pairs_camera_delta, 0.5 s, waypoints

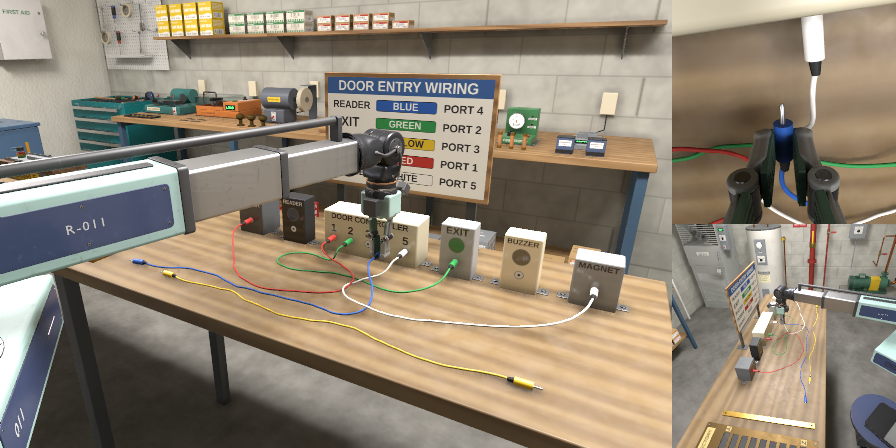R 97 56 1047, 1 94 34, 81 19 -55, 12. Base. Camera 1345, -1 -94 -35

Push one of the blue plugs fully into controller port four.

position x=-10 y=+9 z=+29 rotation rx=+0.2 ry=-5.2 rz=-1.9 grip=-11 | base forward=+0 left=+0 turn_left=+0.0
